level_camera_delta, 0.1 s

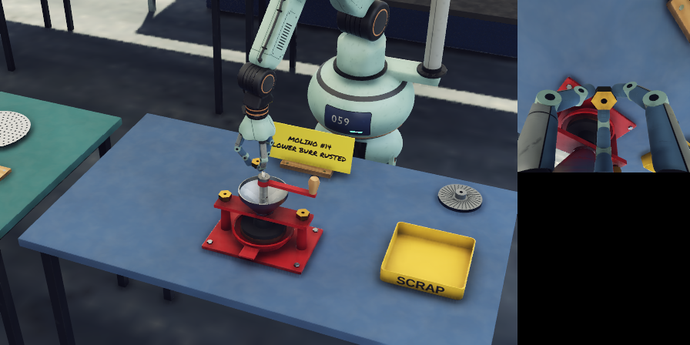R -4 1142 1697, 1 100 1, 98 0 -17, 27, tips 0 -22 146, 19 10 146, -18 10 146. Base. Camera 2047, 0 57 82, 100 0 0

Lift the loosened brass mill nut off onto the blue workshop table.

R499547515500514501485t500512495i485491492m515491492 B500500500
